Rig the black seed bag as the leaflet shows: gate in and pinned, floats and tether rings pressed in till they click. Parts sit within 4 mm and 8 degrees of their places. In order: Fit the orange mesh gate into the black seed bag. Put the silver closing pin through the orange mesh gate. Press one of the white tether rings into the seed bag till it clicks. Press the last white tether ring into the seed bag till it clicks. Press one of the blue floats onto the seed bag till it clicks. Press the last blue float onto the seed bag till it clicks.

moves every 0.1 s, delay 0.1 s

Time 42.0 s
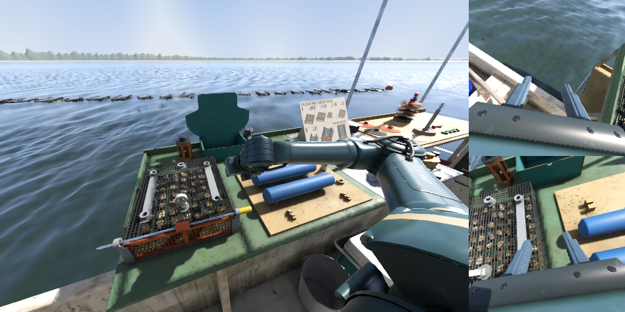C532 R508582365478572566595500533056e595547325 L355573290450567555574500567055e375547186 E473532

R547501521501500500500
R548501521
R548501522
R547501522501500500500
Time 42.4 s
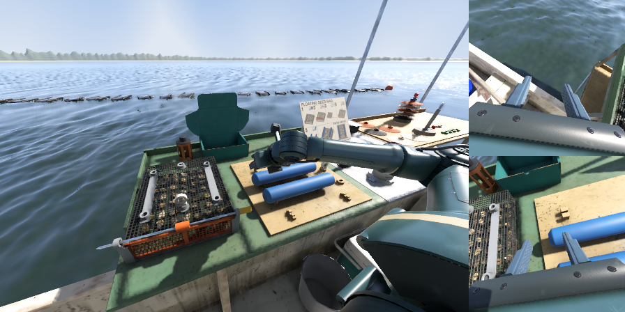C532 R527583374478571567595499533056e608545314 L355573290450567555574500567055e375547186 E473532

R547500522
R548500521501500501500
R548501521
R547501522
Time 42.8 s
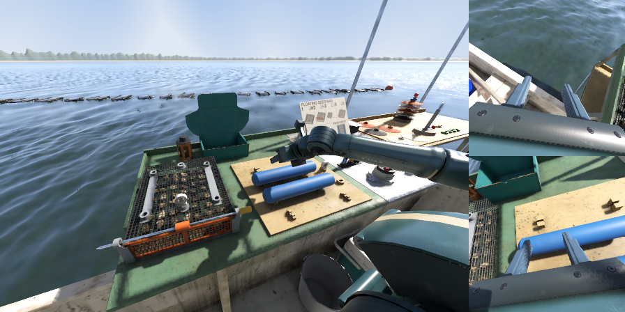C532 R550583385477570567594500533056e619542298 L355573290450567555574500567055e375547186 E473532

R547501522501499500500
R547501522e507500487
R548501522e504502492
R548501522501500500500e502501496
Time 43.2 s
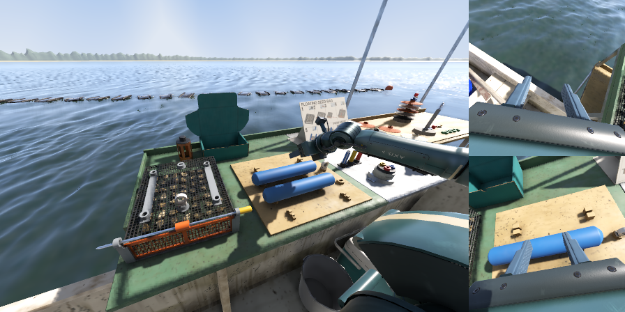C532 R571583395476570567594500534056e622541292 L355573290450567555574500567055e375547186 E473532

R547504521e500500499
R547507521e499501503
R546511521501500500500
R545514521
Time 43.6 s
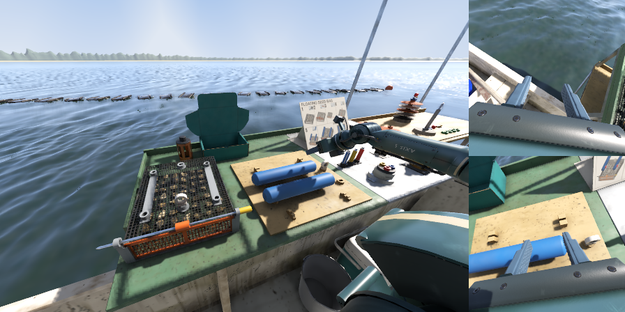C532 R592587404475569568594500534056e621542293 L355573290450567555574500567055e375547186 E473532

R543517520
R539518518501499500500
R530516513
R520512509
